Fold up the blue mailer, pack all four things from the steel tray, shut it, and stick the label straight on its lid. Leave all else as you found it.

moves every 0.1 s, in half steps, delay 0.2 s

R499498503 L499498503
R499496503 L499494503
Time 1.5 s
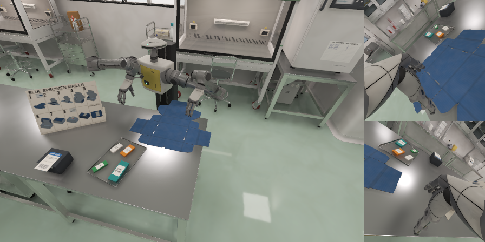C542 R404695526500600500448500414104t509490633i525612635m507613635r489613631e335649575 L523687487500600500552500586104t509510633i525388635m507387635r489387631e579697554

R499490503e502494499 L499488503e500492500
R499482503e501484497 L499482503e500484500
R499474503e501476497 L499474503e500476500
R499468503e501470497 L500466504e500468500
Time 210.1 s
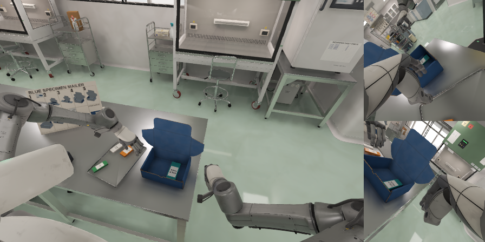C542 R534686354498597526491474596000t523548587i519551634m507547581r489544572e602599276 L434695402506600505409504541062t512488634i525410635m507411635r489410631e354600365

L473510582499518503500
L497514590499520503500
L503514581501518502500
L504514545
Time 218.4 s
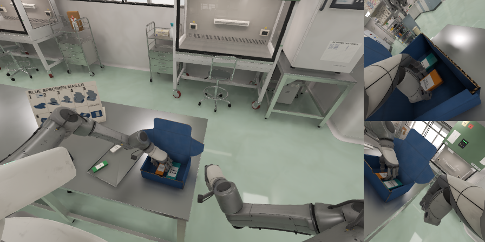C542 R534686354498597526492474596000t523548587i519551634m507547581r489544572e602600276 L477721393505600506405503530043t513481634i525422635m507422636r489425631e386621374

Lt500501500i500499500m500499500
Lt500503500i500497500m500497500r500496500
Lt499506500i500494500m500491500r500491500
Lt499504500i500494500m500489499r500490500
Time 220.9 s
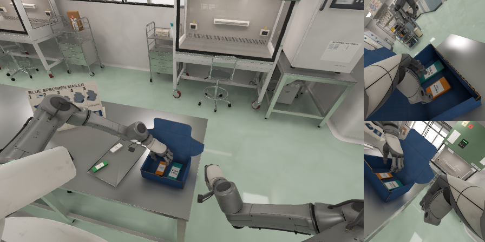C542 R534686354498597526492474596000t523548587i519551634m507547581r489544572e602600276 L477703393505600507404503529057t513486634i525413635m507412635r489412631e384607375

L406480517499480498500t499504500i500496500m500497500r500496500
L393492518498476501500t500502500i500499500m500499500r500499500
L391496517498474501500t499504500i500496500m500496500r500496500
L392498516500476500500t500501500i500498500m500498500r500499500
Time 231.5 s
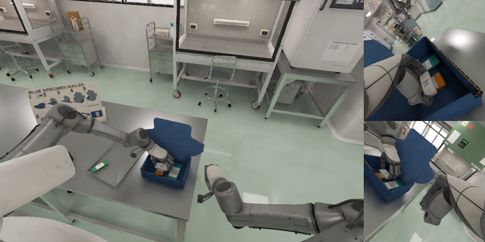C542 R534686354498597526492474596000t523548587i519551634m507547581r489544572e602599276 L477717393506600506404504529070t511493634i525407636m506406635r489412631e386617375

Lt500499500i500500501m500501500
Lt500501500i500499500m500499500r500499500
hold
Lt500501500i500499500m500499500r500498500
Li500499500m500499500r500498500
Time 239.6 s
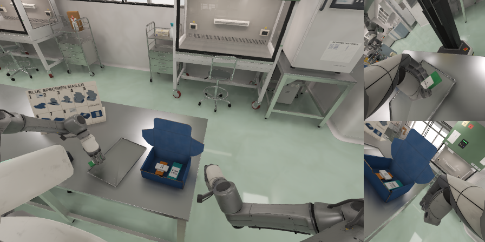C542 R533686354498597526492474596000t523548587i519551634m507547581r489544572e602599276 L387706395507600503430503572029t514475634i525430635m507430635r489432632e338604355

Lt501480495
Lt501480495
Lt501480495
L527496496500496500500t501480495
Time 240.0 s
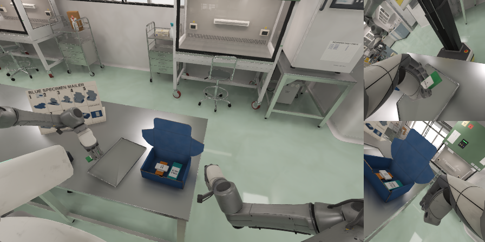C542 R533686354498597526492474596000t523548587i519551634m507547581r489544572e602599276 L387697395507600502430503572029t514475634i525430635m507430635r489432632e336599354

L569496491500492500500t501480495
L599494490500488500500t501480495
L608494490500486500500t501480495
L608494490502486499500t501480495
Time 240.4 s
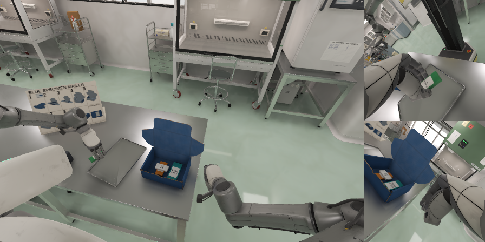C542 R533685354498597526491474596000t523548587i519551634m507547581r489544572e602599276 L394697395507600502428504570029t514475634i525430635m507430635r489432632e338599355

L608494488502486499500t501480495
L607494486501484497500t501480495e548504530
L608496488501484497500t501480495e556502533
L608496490502486499500t501480495
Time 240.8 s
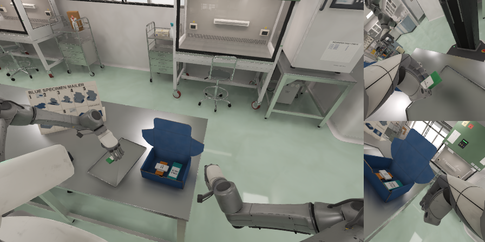C542 R534686354498597526491474596000t523548587i519551634m507547581r489544572e602599276 L418697393506600503422503562029t514475634i525430635m507430635r489432632e346600361

L608496488502486499500t500480495
L608496488501486497500t500480495
L606494489501486497500t500480495
L607494491502484499500t500480495r500503499
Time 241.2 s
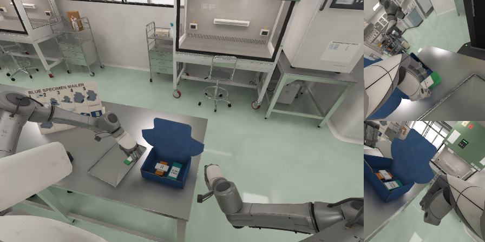C542 R534686354498597526492474596000t523548587i519551634m507547581r489544572e602599276 L442696391506600504415503553029t514475634i525430635m507430635r489433632e358599368

L608494490502484499500t500480495
L608496488502486499500t500480496
L606494489501486497500t500480495
L607494491501486497500t500480495
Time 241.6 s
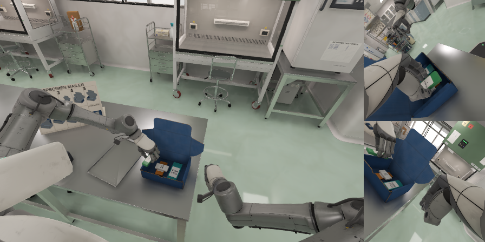C542 R534686354498597526492474596000t523548587i519551634m507547581r489544572e602599276 L465696389505600504410503543029t514475634i525430635m507430636r489434631e374600373

L607494491502486499500t500480495m499507498
L587516491502488499500t500480495
L553550495502492499500t500480495r500501500
L522572496t500480495
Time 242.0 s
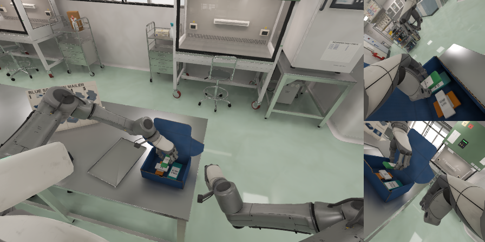C542 R534686354498597526492474596000t523548587i519551634m507547581r489544572e602599276 L489695387505600505406503533029t514475634i525430635m506430636r489434631e393599376

R496498500 L504576498501498497500t500480495m500507497
L498568501t500480495
L497554499t500480495
L496536497t500480495
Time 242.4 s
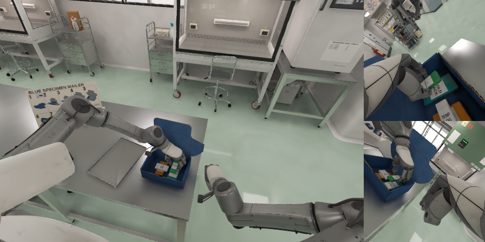C542 R534686354498597526492474596000t523548587i519551634m507547581r489544572e602599276 L497709387505600505405503530029t514475634i525430635m506430636r489434631e402611376

L496514497t500480495
Lt499480495
L497498499t499480495
Lt499480495
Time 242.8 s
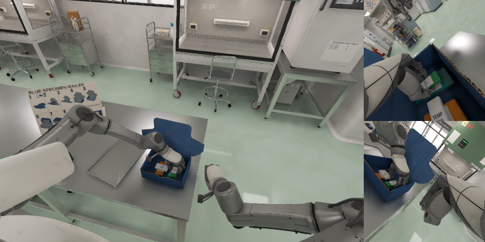C542 R534686354498597526492474596000t523548587i519551634m507547581r489544572e602599276 L497717387505600505405504530029t514475634i525430635m506430636r489434631e402618375

Lt499480495
Lt499480495
L496498500t499480495
Lt499480495
Lt499480495
Lt499481495
Lt499481495
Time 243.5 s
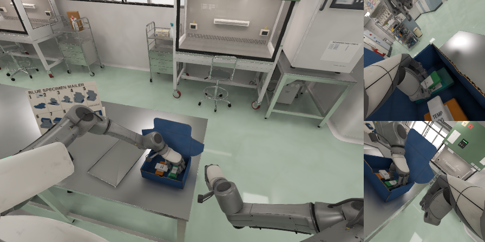C542 R534686354498597526492474596000t523548587i519551634m507547581r489544572e602599276 L496717387505600505405504530029t514475634i525430635m506430636r489434631e402619375

Lt499485497i500508498m500505498
Lt500495499i500503499m500502499
Lt500501500i500499500m500499500r500499500
hold
Li500499500m500499500r500498500
Lt500501500i500499500m500499500r500498500
Lt500503500i500497500m500497500r500496500
Lt499505500i500493500m500492500r500491500
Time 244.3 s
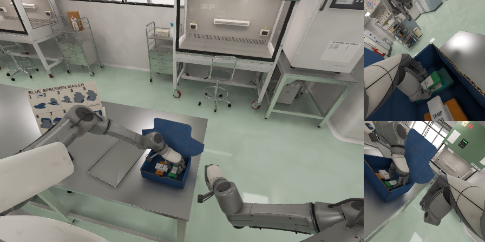C542 R534686354498597526492474596000t523548587i519551634m507547581r489544572e602599276 L496717387505600505405504530033t514477635i525428635m506428636r489433631e402619375

Lt500503500i500493500r500488500
Lt500500499m500495499
hold
hold
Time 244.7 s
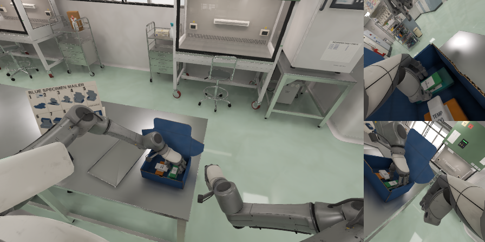C542 R534686354498597526492474596000t523548587i519551634m507547581r489544572e602599276 L496717387505600505405504530044t513481635i525421635m506420636r489422631e402619375

Lt500499500
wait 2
Rt500500502i499504501
Rt498499516i499519505m499501512r500499505
Rt494483539i500535505m498511533r499501526
Rt488454544i504547502m498541549r498529553 Lm500499501
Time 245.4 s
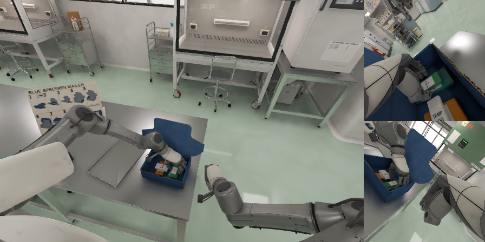C542 R534686354498597526492474596000t522548588i518553635m507547581r489543572e602599276 L496717387505600505405504530043t514479634i525420635m506420635r489420631e402619375

Rt489445526i505538498m500555539r498559551
Rt493462505i506527495m501545517r501558529
Rt498483498m502528503r501539506
Ri502506498m501513500r501518498
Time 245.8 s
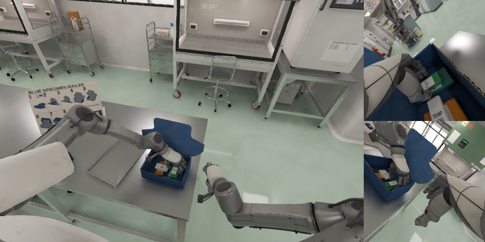C542 R534686354498597526492474596083t510499635i522604637m505594635r487585631e602599276 L496717387505600505405504530043t514479634i525420635m506419636r489420631e402619375

Rr500509498
Rt500499500 Lm501500499
Rt501507501i500500499m500497500r500497500 L497474499
Rt501508501i500497500m500493500r500493500 L497430499
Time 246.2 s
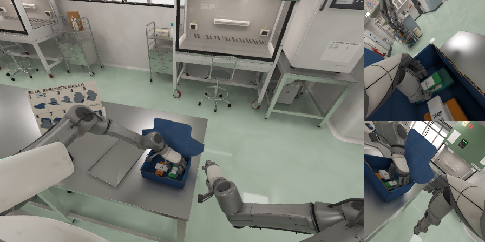C542 R534686354498597526492474596104t509490633i525609636m507612636r488613631e602599276 L496717387505600505405504530043t514479634i525420635m506419636r489420631e402619375

Rt502510501i500494499m500490500r500490500 L496400497
R496498497t501509500i500496498m500489500r500490500 L496396497500498500500m499500500
R488498499501502502500t502510500i500497498m500489500r500489500 L484414503494492496500
R478500504501504506500t502510500i501496499m500490500r500489500 L464444513485482492500
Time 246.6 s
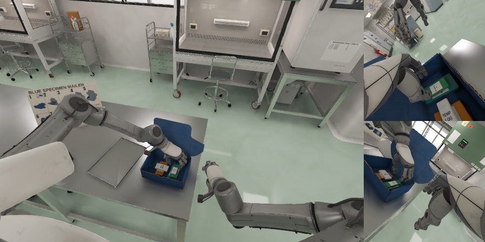C542 R534686354498597526492474596086t510500634i524601637m507603636r488604631e602599276 L496702387506600506404504529043t514479634i525420635m507419635r489420631e400607376

R470502506499504507500t502510500i500493500m500490500r500490500 L449468518479476488500t500501500i500499500r500499500
R468502507499504507500t501504500i500490500m500495500r500495500 L444474518476474487500
R468502507501504506500t501503500i500490500m500495500r500495500 L446474517476474487500m500499500r500499500
R470502506501506506500t500503500i500495500m500496500 L448472516478472486500
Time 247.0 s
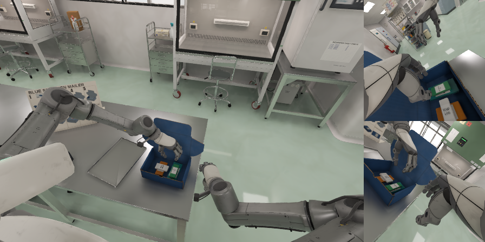C542 R529686355494597526495474596064t512512634i525595635m506590636r488590631e601601279 L489690389512599496402512515044t514479634i525419635m506419635r489419631e389600376

R470502503501506506500i500495500m500496500r500496500e488516530 L447474514478472486500
R470502503502504508500t500502500i500498500m500499500e488514530 L447474514478474486500
R470502506502504508500t501513498i500492499m500496499r500498500e488518526 L448474516476474487500t500501500i500499500r500499500
R470502506499504507500t500502500i500498500m500498500e486520527 L446474517476472487500
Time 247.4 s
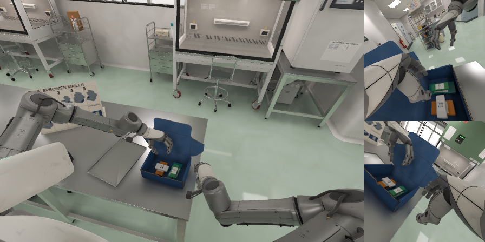C542 R522687356490596526500474596054t513515634i525586635m506586636r489586631e599605284 L478684393524596483403523492045t514480634i525419635m506418635r489418631e372603373

R471502505499504507500t500501500i500499500r500498500e484518528 L448476516478472486500m500499500r500499500
R470502506501506506500m500499500 L447476514478472486500
R471502505501506506500t500501500i500499500m500499500r500498500 L447474514478474486500
R470502503502504508500t500506500i500496500m500498500 L449474514478474486500
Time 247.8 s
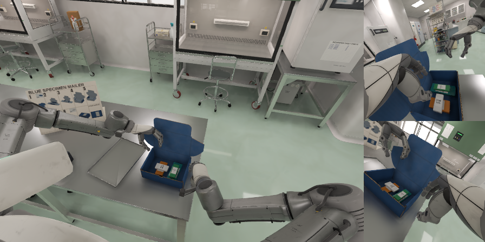C542 R516688358486595526505474596047t514520634i525583635m506583636r489584631e597609290 L468678396537589474410528468046t514480634i525418635m506418635r489417631e357606367

R471502505502504508500t500501500i500498500m500498500r500498500 L451474513478472486500t500501500i500499500r500499500
R471504505499504507500t500506500i500497500m500497500 L449474514478472486500
R470504503499504507500t500499500i500499500m500499500e480516527 L449474514478474486500t500501500i500499500m500499500r500499500
R471502505502506508500t500502500i500499500m500499500r500498500e482514527 L449476514478474486500t500501500
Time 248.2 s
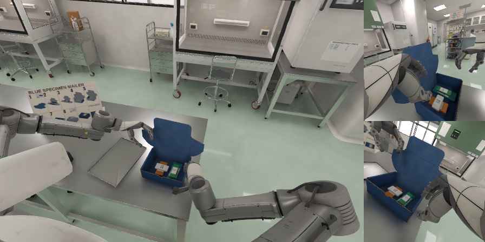C542 R509689359481594527510474596042t514523634i525580635m506581635r489582631e594614294 L457672400552579469422530445047t513481634i525418635m506417635r489417631e344609360

R470502506502506508500t500498500m500499500r500498500e483520524 L453476514478472486500
R471502505501504506500 L459476515478472486500
R471504505501504506500t500501500r500499500 L473476522479474488500
R474506506500504509500t500506500i500497500m500499500 L491478531479474488500
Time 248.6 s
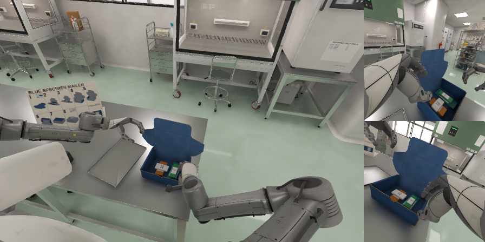C542 R502690361477593528515475596039t514524634i525579635m506579635r489580631e590617299 L447666403566568468438526426049t513482634i525417635m506417635r489416631e334610351

R475508508500506509500t500500501i500501500r500499500 L500482538478472486500
R473508509501506506500t500504499i500497499m500497499 L503482539478472486500
R472508507501504506500t500498500i500499500m500499500r500499500e481518520 L505482538479474488500
R474506506502504508500 L505480538481474487500
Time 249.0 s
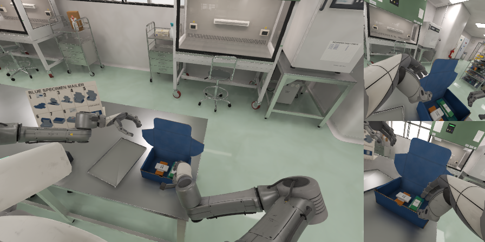C542 R496691363473592529520476595037t514526634i525578635m506578635r489579631e586623303 L444661411579555472457517411049t513482634i525417635m506416635r489416631e330613348

R474506506502504508500t500499500i500502500r500499500 L503480539481472487500
R474506506499506507500t500499500i500500501m500499500 L504480536479472488500
R472506507499506507500t500502500i500499500r500499500 L504480536479472488500
R473508509502504508500t500506499i500496499e478522515 L505482538479472488500
